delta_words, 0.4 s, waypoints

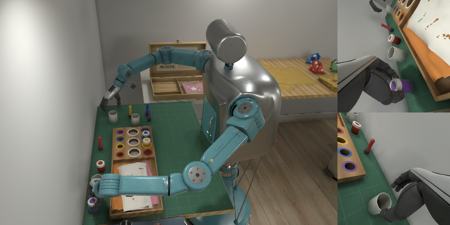R -289 841 1182, 0 100 0, -80 0 -60, 60, tips 15 9 124, 21 85 125, 4 85 125. L -258 874 597, -32 93 -16, 45 0 -89, 31, tips 15 -23 124, 21 -68 126, 4 -69 125. Base. Camera 1696, 2 59 81, 100 -4 0

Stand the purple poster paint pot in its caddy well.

R right 0 open 1t500500500i500500500m500500500 L right 7 up 63 away 17 close 14t501490498i499508498m500502499 B500500500
